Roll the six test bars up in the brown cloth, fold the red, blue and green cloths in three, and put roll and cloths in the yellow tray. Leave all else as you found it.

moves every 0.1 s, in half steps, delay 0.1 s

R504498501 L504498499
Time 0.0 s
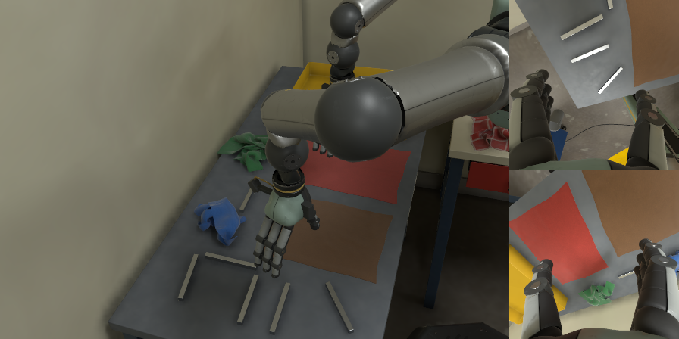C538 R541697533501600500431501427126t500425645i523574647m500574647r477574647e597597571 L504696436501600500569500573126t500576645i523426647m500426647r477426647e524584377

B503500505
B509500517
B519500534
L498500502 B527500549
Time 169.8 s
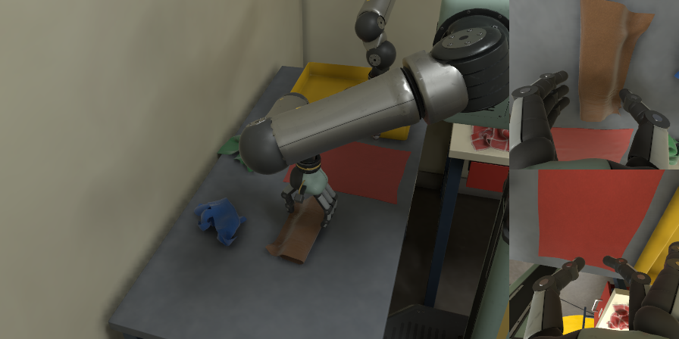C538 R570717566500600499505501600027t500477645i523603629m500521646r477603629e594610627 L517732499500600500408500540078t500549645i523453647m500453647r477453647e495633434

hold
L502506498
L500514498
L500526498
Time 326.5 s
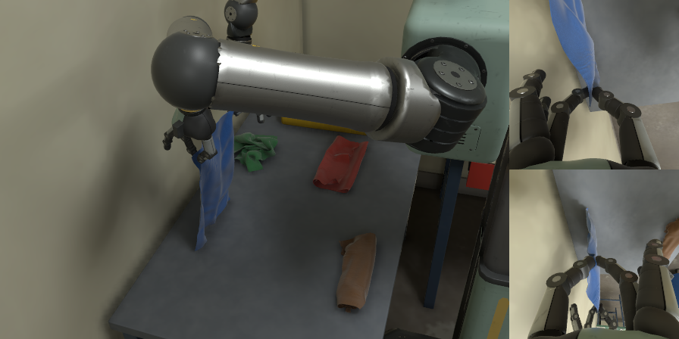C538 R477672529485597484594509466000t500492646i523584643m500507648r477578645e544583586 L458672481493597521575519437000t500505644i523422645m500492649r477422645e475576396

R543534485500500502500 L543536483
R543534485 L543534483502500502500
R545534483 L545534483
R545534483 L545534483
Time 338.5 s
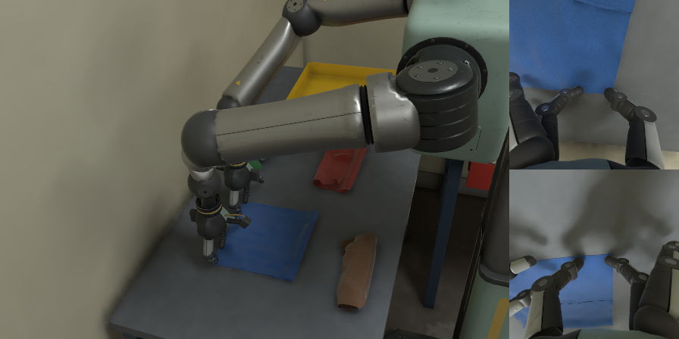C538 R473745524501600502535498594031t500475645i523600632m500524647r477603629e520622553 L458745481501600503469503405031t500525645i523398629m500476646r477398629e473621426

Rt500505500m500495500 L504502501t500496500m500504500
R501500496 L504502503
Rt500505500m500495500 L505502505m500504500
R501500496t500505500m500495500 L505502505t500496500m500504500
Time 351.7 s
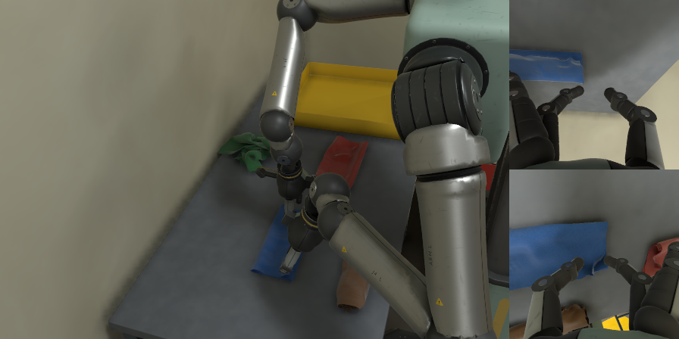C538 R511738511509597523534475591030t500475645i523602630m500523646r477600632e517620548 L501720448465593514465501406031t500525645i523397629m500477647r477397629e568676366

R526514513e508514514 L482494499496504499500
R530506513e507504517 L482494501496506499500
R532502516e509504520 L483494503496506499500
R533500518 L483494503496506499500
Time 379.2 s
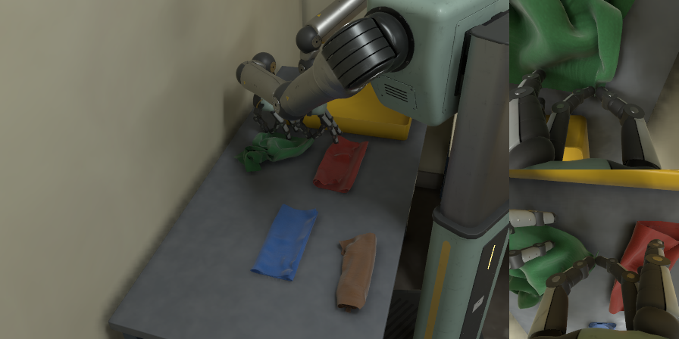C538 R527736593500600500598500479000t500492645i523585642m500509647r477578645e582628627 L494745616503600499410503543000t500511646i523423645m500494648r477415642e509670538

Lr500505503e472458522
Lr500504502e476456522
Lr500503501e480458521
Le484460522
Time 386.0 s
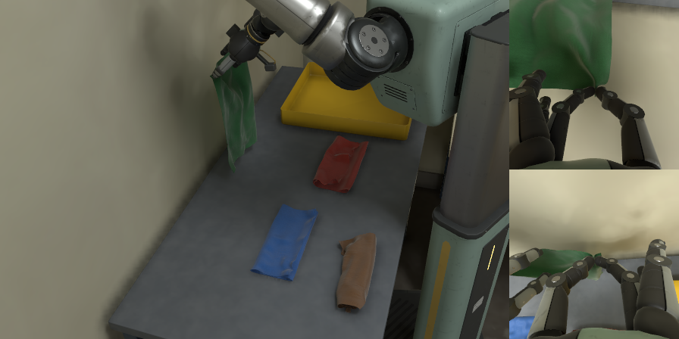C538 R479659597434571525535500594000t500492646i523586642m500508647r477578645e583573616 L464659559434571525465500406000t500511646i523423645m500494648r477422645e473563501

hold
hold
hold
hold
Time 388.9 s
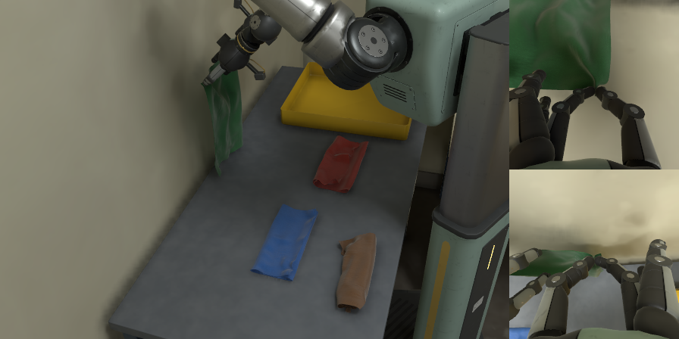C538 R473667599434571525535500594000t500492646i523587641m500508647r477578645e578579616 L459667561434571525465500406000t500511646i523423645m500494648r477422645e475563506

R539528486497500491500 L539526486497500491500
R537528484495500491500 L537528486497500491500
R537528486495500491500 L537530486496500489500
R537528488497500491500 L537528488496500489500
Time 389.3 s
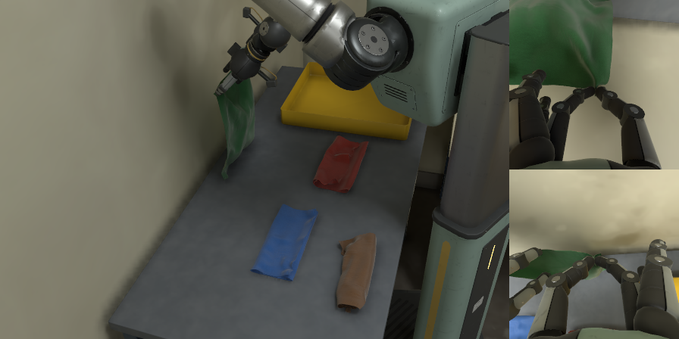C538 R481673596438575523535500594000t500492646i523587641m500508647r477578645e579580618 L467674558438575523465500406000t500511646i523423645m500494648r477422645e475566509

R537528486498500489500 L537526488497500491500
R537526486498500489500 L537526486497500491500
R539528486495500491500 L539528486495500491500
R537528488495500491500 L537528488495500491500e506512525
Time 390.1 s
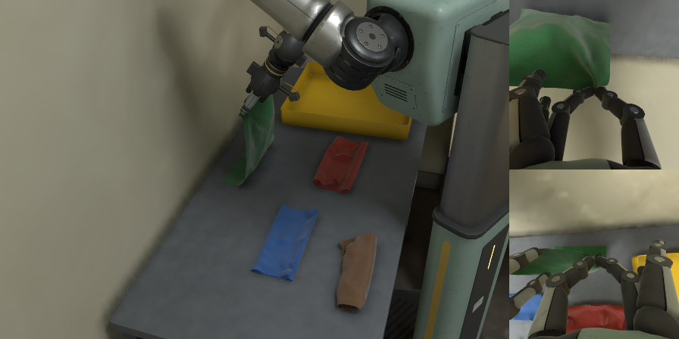C538 R497687590450585518535500594000t500492646i523587641m500508647r477578645e579583619 L483687552450585519465500406000t500511646i523423645m500494648r477422645e476571519

R537528486497500491500 L537528486498500489500
R535528486497500491500 L537528488498500489500
R535528486496500489500 L537528488496500489500
R537528488496500489500 L537528486496500489500e492532511
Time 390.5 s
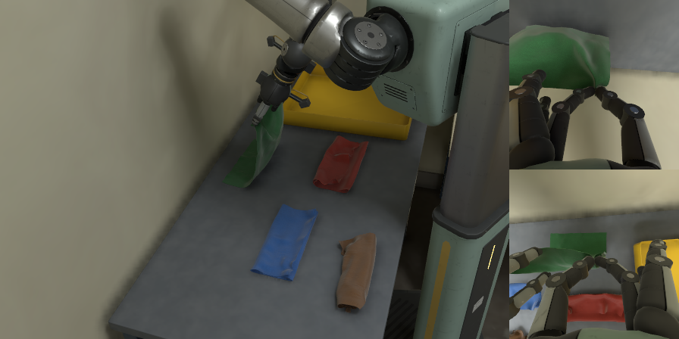C538 R505693587456589516535500594000t500492646i523587641m500508647r477578645e578586620 L490694549457589516465500406000t500511646i523423645m500494648r477422645e475576522

R537528488496500489500 L537528486495500491500e490534512
R537528488496500489500 L535528488495500491500
R535528488498500489500 L535528488498500489500
R535528486498500489500e492510499 L537528486498500489500
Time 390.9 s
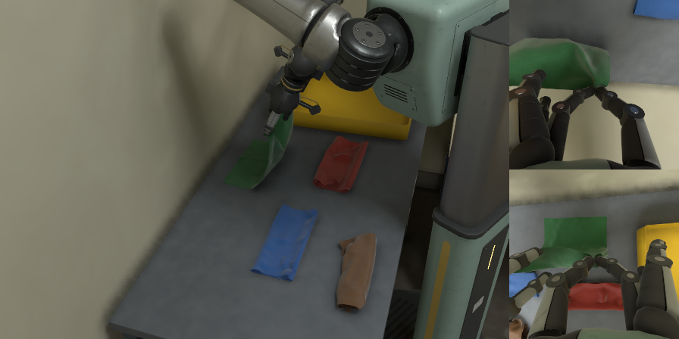C538 R512700585463592514535500594000t500492646i523587641m500508647r477578645e578589621 L498700547463592514465500406000t500511646i523423645m500494648r477422645e474583525

R535528484496500489500e496508501 L537528486496500489500
R535526486495500491500 L535526488496500489500
R530522491497500493500 L528522491497500491500
R521516493499500494500 L521516493499500496500
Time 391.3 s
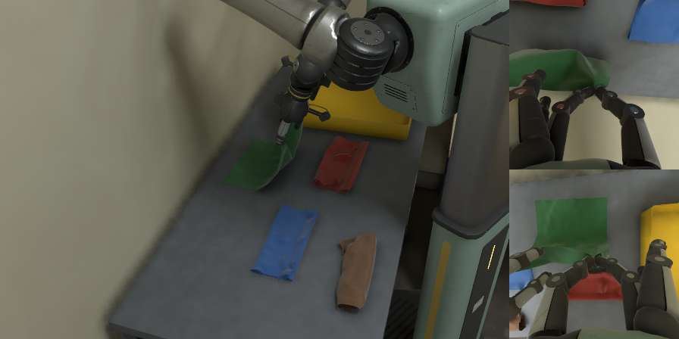C538 R519706582469595511535500594000t500492646i523587641m500508647r477578645e577591621 L505706544470595511465500406000t500511646i523423645m500494648r477422645e473588528

R513508496 L513508494498500498500
R505502497
hold
hold
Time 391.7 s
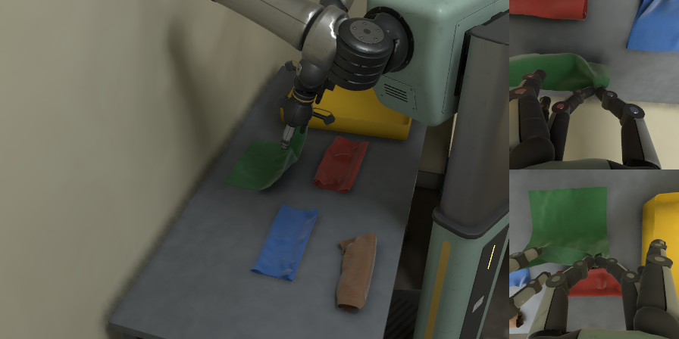C538 R521707582471595511535500594000t500492646i523587641m500508647r477578645e576592621 L506707544471595511465500406000t500511646i523423645m500494648r477422645e474589529

hold
hold
L504498501
R500498498
hold
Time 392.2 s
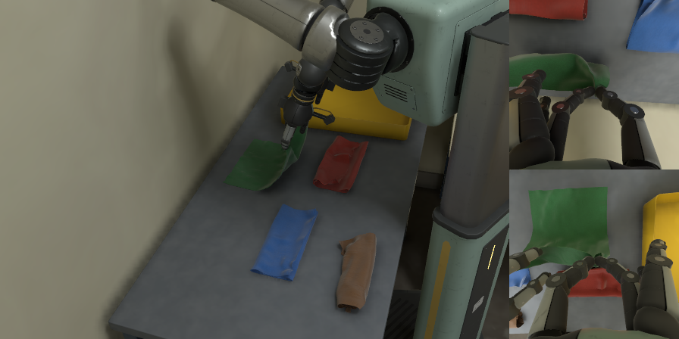C538 R520707582471595511535500594000t500492646i523587641m500508647r477578645e576592620 L506707544471595511465500406000t500511646i523423645m500494648r477422645e474589529

hold
hold
R504504499498500498500 L506506499500500498500
R511512496497500495500 L511514498499500496500
R515522494497502491500 L515524494497502491500
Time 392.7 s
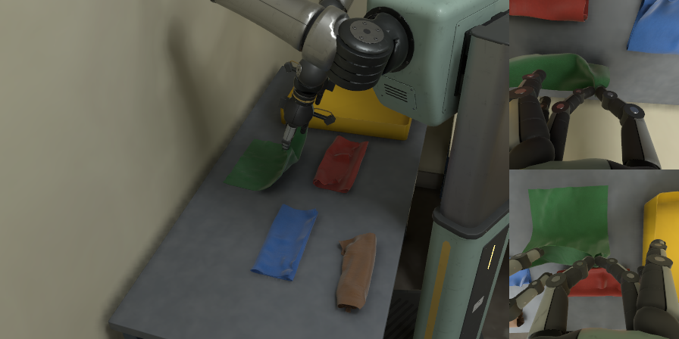C538 R522709581474596510535500594000t500492646i523587641m500508647r477578645e576593621 L507710543474596510465500406000t500511646i523423645m500494648r477422645e473591529

R519530493496502489500 L519530493496502489500e473540481
R520534489496502489500 L519532493496502487500e465554470
R520534491496502487500 L517534495496502487500e467552468
R515534494494502487500 L511536496494502487500e468556462
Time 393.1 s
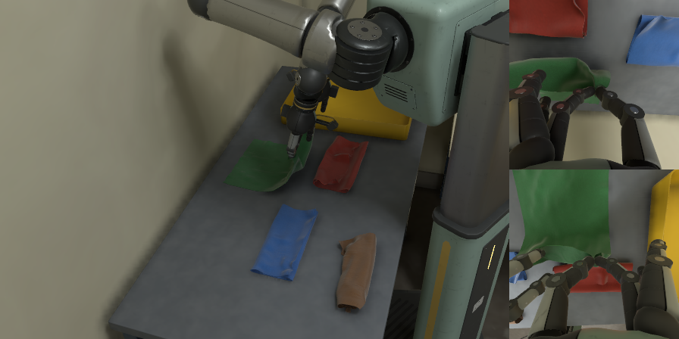C538 R525716580483598507536500593000t500492646i523587641m500508647r477578645e574598620 L511717542483598507464500407000t500511646i523423645m500494648r477422645e467601524

R509536497494502487500 L506536499494502485500e466558452
R502538500494502485500 L500536502494502485500e468552450
R498536502494500485500e489516496 L493536503496502485500e472548449
R489534506494500487500e484528489 L487534506496502487500e476546447
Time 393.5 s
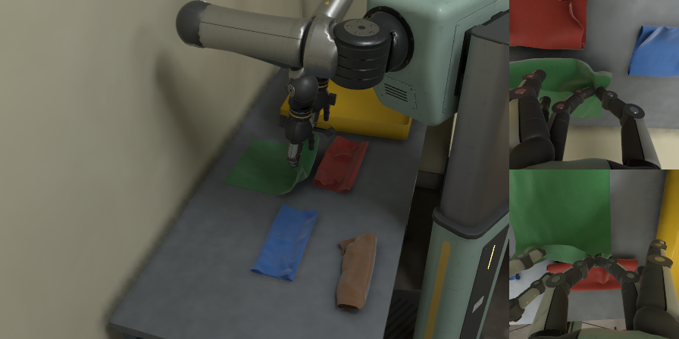C538 R526724580492600503537500593000t500492646i523587641m500508647r477578645e570603619 L511724543493600503462500407000t500511646i523423645m500494648r477422645e461612514

R480530509496500489500 L478528508496500489500e479532454
R474522512497500491500 L474522512496500489500e486518461
R471518513497500491500 L471518515497500491500e491508472
R469518515497500493500 L469518515497500491500
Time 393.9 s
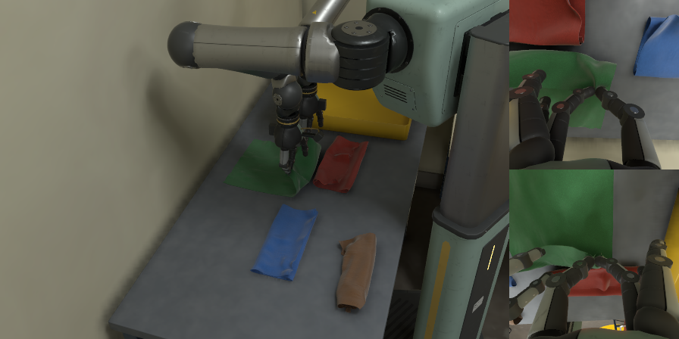C538 R520729582500600500538500593000t500492646i523587641m500508647r477578645e566608615 L505730545501600500462500407000t500511646i523423645m500494648r477422645e457617506

R469520513497500493500 L469520513497500493500
R469518515499500496500 L471518513499500496500
R471520513499500496500 L471518513499500496500
R471520515e487534482 L471520513
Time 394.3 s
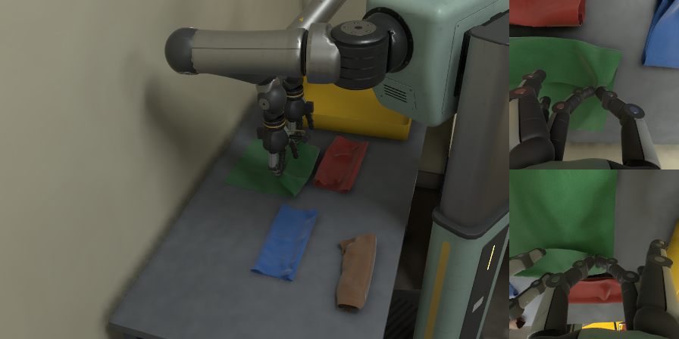C538 R513734585505600498538500593000t500492646i523587641m500508647r477578645e562613611 L498735548505600499462501408000t500511646i523423645m500494648r477422645e457618503

R471520513e488546488 L473520514498500498500
R473522514500500500500e492548486 L474522512e500520498
R476524512e491546484 L476522512e501530492
R482520509502500502500 L480520509502500502500e501526494
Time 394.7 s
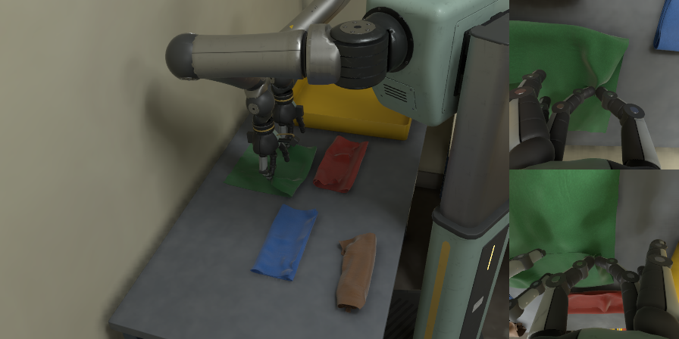C538 R507739588506600497538500593000t500492646i523587641m500508647r477578645e560622608 L492740551506600498462500408000t500511646i523423645m500494648r477422645e457623502

R489514506 L487514506
R495504503 L496506501
hold
hold
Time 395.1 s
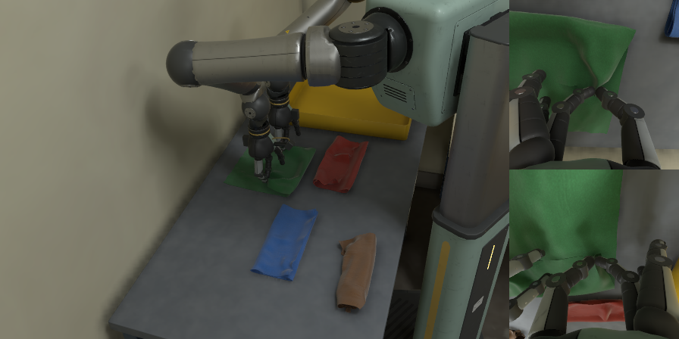C538 R505741589505600498538500593000t500492646i523587641m500508647r477578645e560624606 L490742552505600498462501408000t500511646i523423645m500494648r477422645e457624502

hold
L502498500
R502500500t500515492i500504497m500476487r500502499 Lt500483491i500497499m500525485r500498499
R504500503t500503496m500491494r500511494 L501498496502500502500t500495496i500490496m500508493r500488494
R506500503502500502500t500489499i500511492m500509499r500518490 L501500494t500509499i500483491m500489498r500481488
R506500503t500484499m500516500r500518489 L501500494502500502500t500514499i500481488m500483499
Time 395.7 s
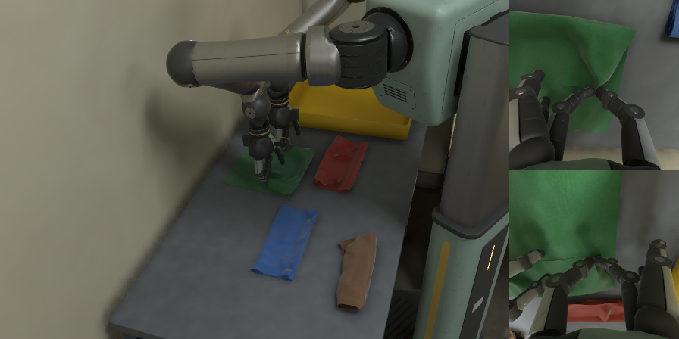C538 R505742589505600498538500593000t500490645i523587641m500507646r477583642e560624607 L489742551505600499462501408000t500511645i523417643m500494647r477416642e457624501

R505500505t500482500m500518501r500513491 L501500494t500516500i500485490m500481500r500488491
R505500507502500502500t500489500m500511501r500509492 L501500494502500500500t500510500i500489492m500488501r500491493
R505500505t500495500i500504496r500506495 L501502494504500501500
R506500503502500502500i500504496 L501502494m500499500
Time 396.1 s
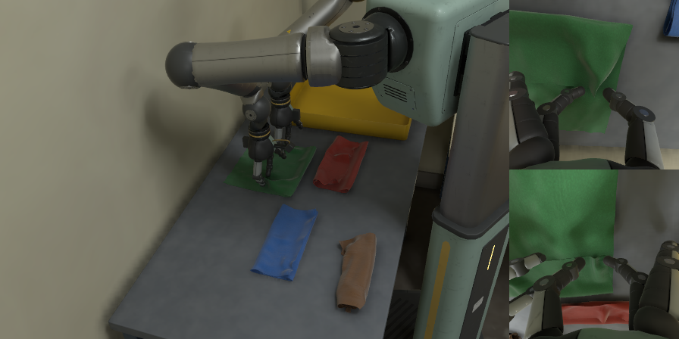C538 R505742590503600500538499593031t500475645i523597634m500524646r477600631e561624608 L489743550504600500462502408031t500525644i523398630m500476646r477400631e456625499

R506502503 L501500494502500502500
R505500505502500502500 L501500494i500498498r500499499
R505500507 L501500494502500502500
R505500505502500502500 L499500494
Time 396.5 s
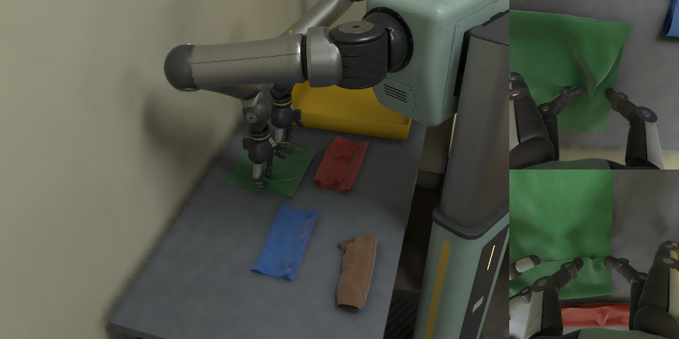C538 R506743591502600501538499593032t500474645i523597634m500524646r477603629e561624609 L489743549503600502462503408032t500526644i523399630m500476646r477398629e456625498

R506500503 L499500494504500503500
R506500503 L501500494
R504500503502500502500i500504496 L503500494
hold
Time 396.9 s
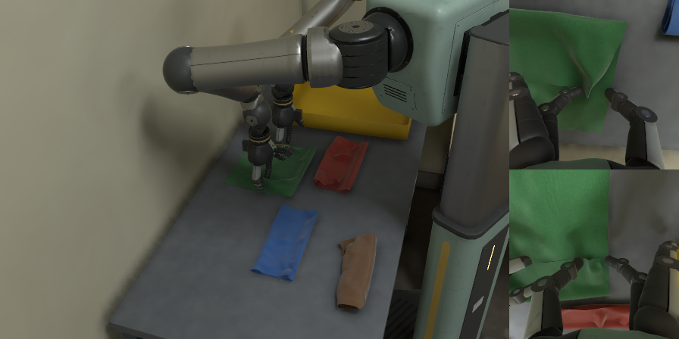C538 R506743592501600502538498593032t500474645i523597634m500524646r477603629e562624610 L488744548502600504462504408032t500526644i523399631m500476646r477397629e455625496

hold
hold
R502484500 L500484500
R498470502501500504500 L496470501
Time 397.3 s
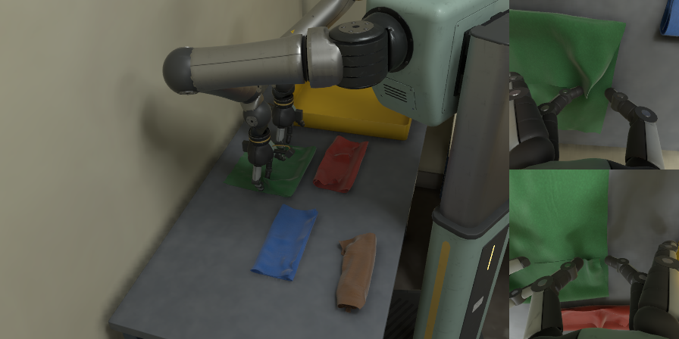C538 R506742592500600502538498593032t500474645i523597634m500524646r477603629e562624610 L488743548502600503462504408032t500526644i523399631m500476646r477397629e455625495

R485462508503500507500 L482462509
R472462511503500509500 L471462515
R457474517502500511500 L458474521
R448486522504500511500 L449488528e501488508
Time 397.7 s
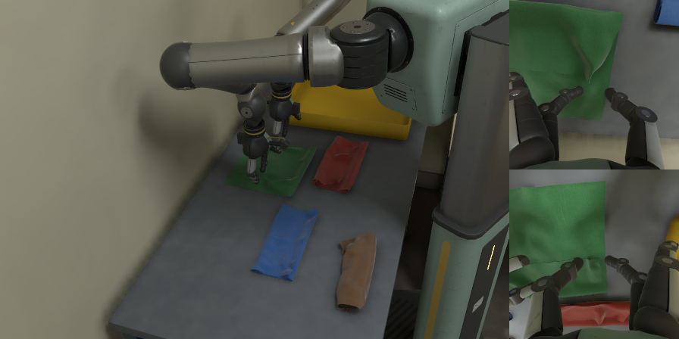C538 R501736594495600504538499592032t500474645i523597634m500524646r477603629e562619611 L483736550502600504462504408032t500526644i523399631m500476646r477397629e455620493

R444494521504500511500 L444494529e502492512
R445498523504500511500 L446498529e503492519
R446508521503500509500e483540471 L449506528
R450516520e481548458 L451514526
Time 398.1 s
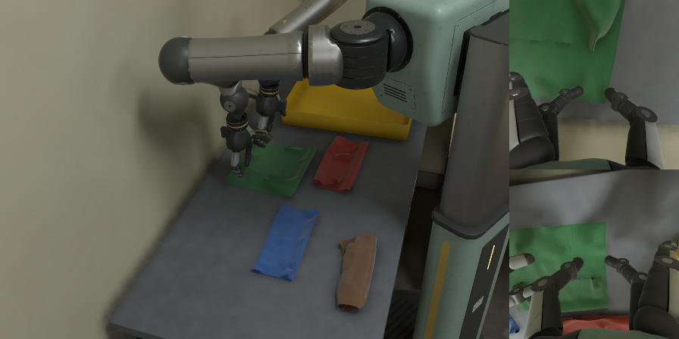C538 R489735599488599506538499592032t500474645i523597634m500524646r477603629e559623606 L471736556502600503462504408032t500526644i523399631m500476646r477397629e455619497

R461518516501500504500e479538458 L460518520
R472512511e480526462 L471514513
R487504506e492520478 L487506506
Re496510489
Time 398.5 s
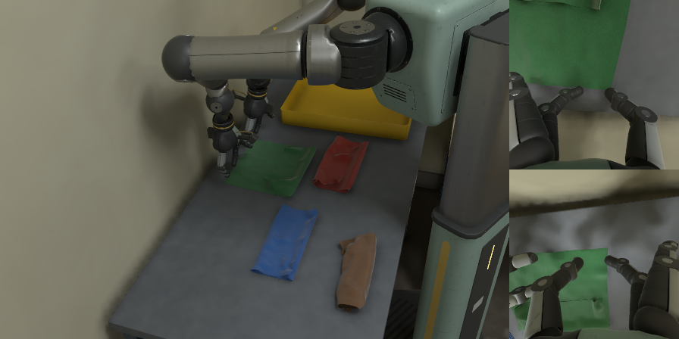C538 R480739602486599507538499592032t500474645i523597634m500524646r477603629e555629599 L462739560502600503462504408032t500526644i523399631m500476646r477397629e456620499

hold
hold
hold
L502498500
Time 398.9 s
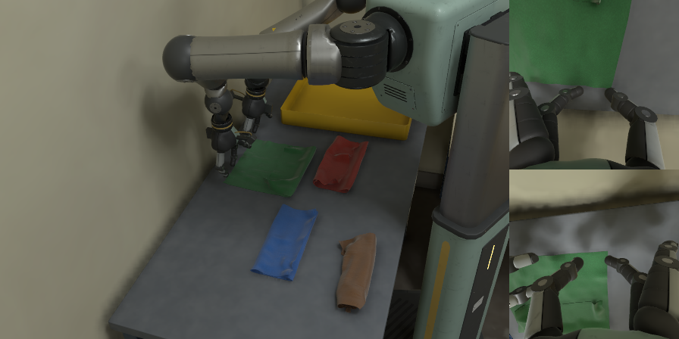C538 R480739603486599507538499592032t500474645i523597634m500524646r477603629e555629599 L462739560502600503462504408032t500526644i523399631m500476646r477397629e456620499

R504500499
hold
hold
hold
L515492494
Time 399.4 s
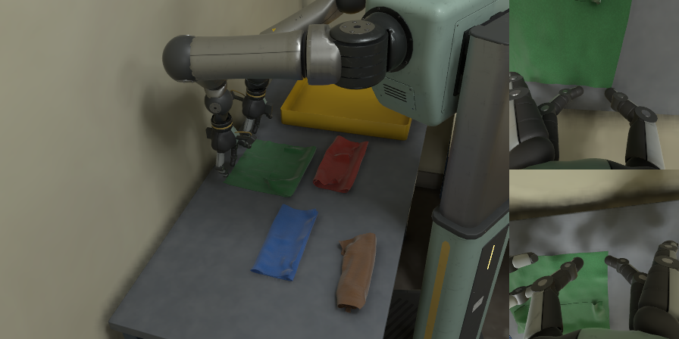C538 R480739603486599507538499592032t500474645i523597634m500524646r477603629e556629599 L462739560502600503462504408032t500526644i523399631m500476646r477397629e456620500

L528486491
L543478485
L554474481
L561482478
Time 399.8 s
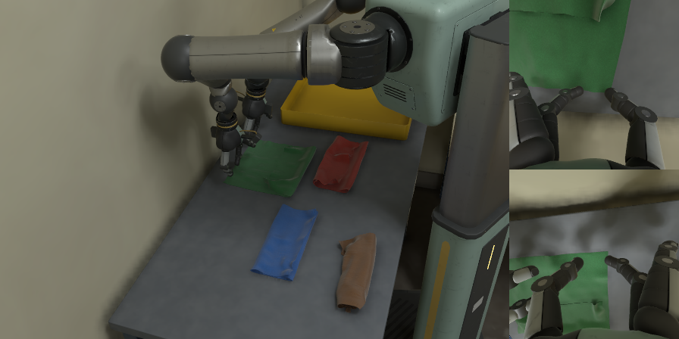C538 R480739603486599507538499592032t500474645i523597634m500524646r477603629e556629599 L469736558502600504462504408032t500526644i523399631m500476646r477397629e455619497

L565492477
L565498477
L563502478
L554516481
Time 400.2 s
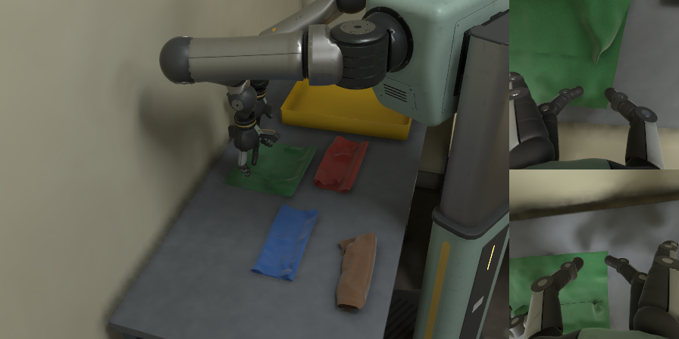C538 R480739603486599507538499592032t500474645i523597634m500524646r477603629e555629599 L482735553501600504462504408032t500526644i523399631m500476646r477397629e455620496

L543532485
L528536491e506524515
L517530495e504516513
L509516497e503508509
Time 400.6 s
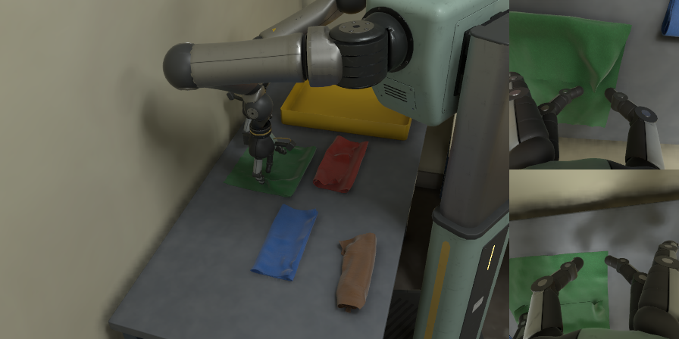C538 R480739602486599507538499592032t500474645i523597634m500524646r477603629e555629599 L490741550502600504462504408032t500526644i523399631m500476646r477397629e456625498

hold
hold
hold
Lt500499500i500499499m500501500
Lt500496500m500504500
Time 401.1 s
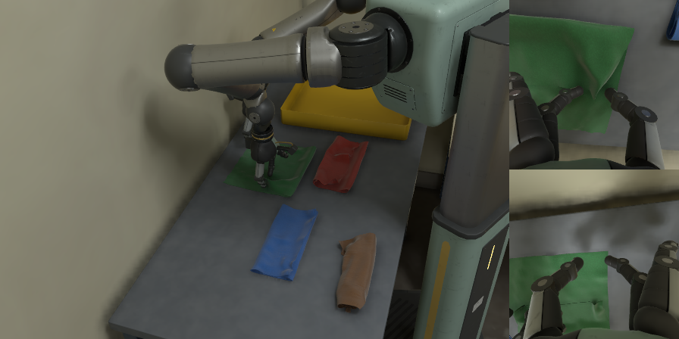C538 R480739603486599507538499592032t500474645i523597634m500524646r477603629e556629599 L490743550502600503462504408031t500525644i523399631m500476646r477397629e456625499

hold
R504498499 Lt500496500i500498498m500504500
Lt500496500m500504500
Lt500496500m500504500
Lt500496500m500504500
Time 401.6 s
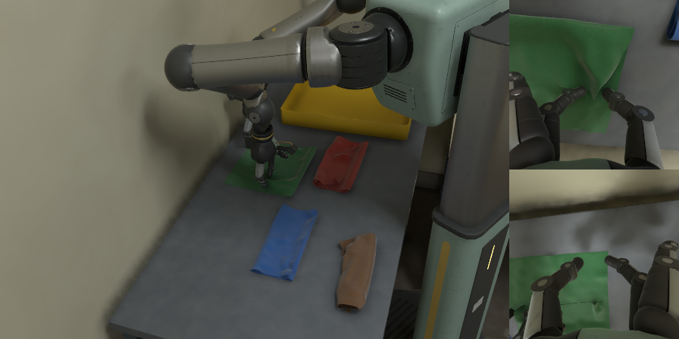C538 R480739602486599507538499592032t500474645i523597634m500524646r477603629e556629599 L490743550502600503462504408020t500520644i523400632m500482646r477397629e456625499

Lt500496500m500504500
Lt500496500m500504500
Lt500496500m500504500
Lt500496500m500504500
Lt500496500m500504500
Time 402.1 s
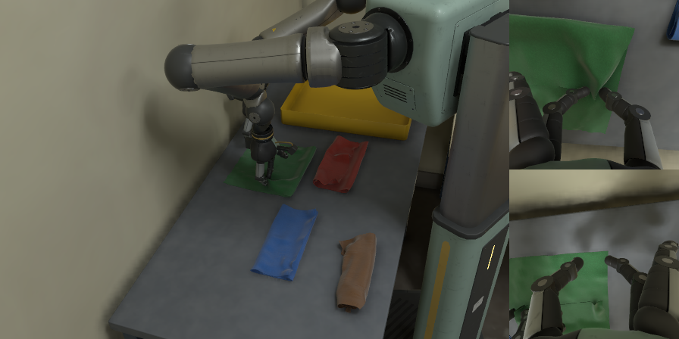C538 R480739602486599507538499592032t500474645i523597634m500524646r477603629e556629599 L490743550502600503462504408011t500515644i523400632m500487646r477397629e456625499

Lt500496500m500504500
Lt500496500m500504500
Lt500496500m500504500
Lt500496500m500504500
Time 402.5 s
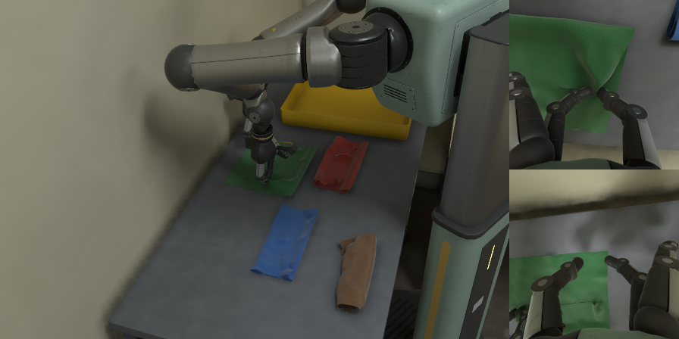C538 R480739602486599507538499592032t500474645i523597634m500524646r477603629e556629599 L490743550502600503462504408001t500510645i523400632m500492647r477397629e456625499

Lt500496500m500504500
Lt500496500m500505500
Lt500495500m500506500
Lt500494499m500507499
Lt500496498m500507497
Lt500490496i500499499m500515493r500503503
Lt500485493i500503502m500522488r500506505
Lt500484492i500506505m500525487
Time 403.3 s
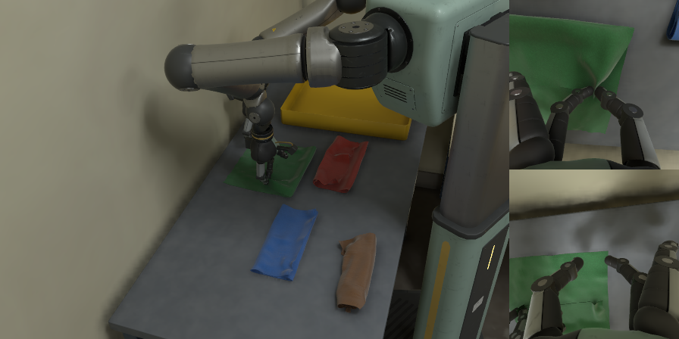C538 R480739602486599507538499592032t500474645i523597634m500524646r477603629e556629599 L490743550502600503462504408000t500509646i523403634m500492648r477401632e456625499

Li500507505r500506505
Li500505503r500506505
Li500504502r500507505
Li500506504r500507505
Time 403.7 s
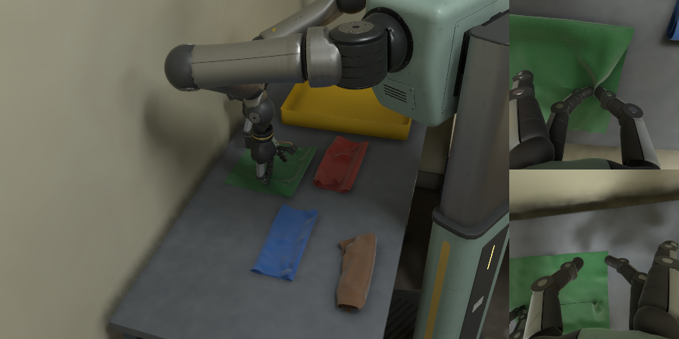C538 R480739602486599507538499592032t500474645i523597634m500524646r477603629e556629599 L490743550502600503462504408000t500509646i523410639m500492648r477407637e456625499

L504498501i500507504r500505504
Li500507504r500506503
Li500504502r500503502
Li500504502r500500499
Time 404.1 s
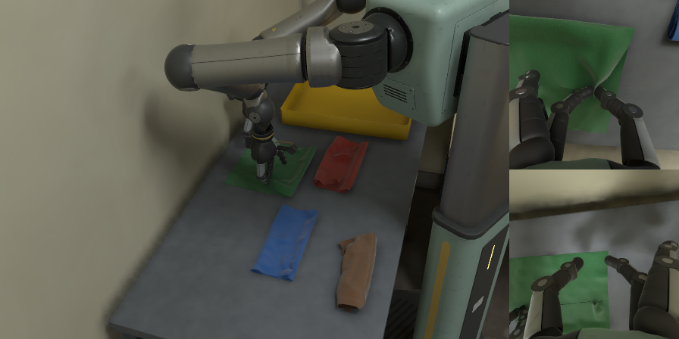C538 R480739602486599507538499592032t500474645i523597634m500524646r477603629e556629599 L490743550502600503462504408000t500509646i523418643m500492648r477416643e456625499

Li500504502r500496497
hold
Li500503501
hold
Li500502500
Li500501500
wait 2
L505490497
L505480493
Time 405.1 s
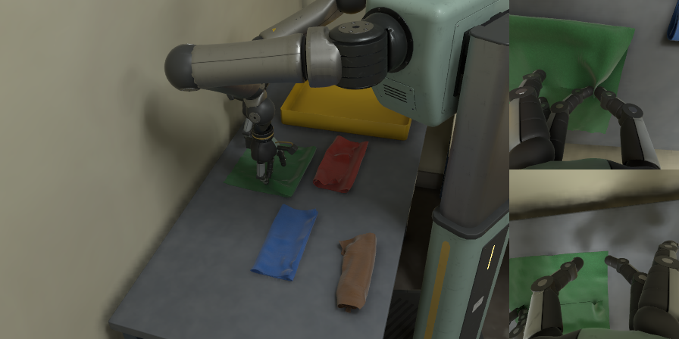C538 R480739602486599507538499592032t500474645i523597634m500524646r477603629e556629599 L491743550502600503462504408000t500509646i523423645m500492648r477416643e456625499

L506470491
L506464487
L506466489
L506476491
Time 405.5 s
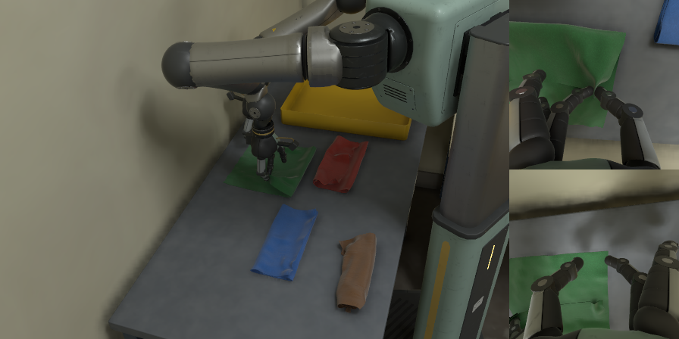C538 R480739602486599507538499592032t500474645i523597634m500524646r477603629e556629599 L491736548502600504462504408000t500509646i523423645m500492648r477416643e455621495

L503486494
hold
hold
hold
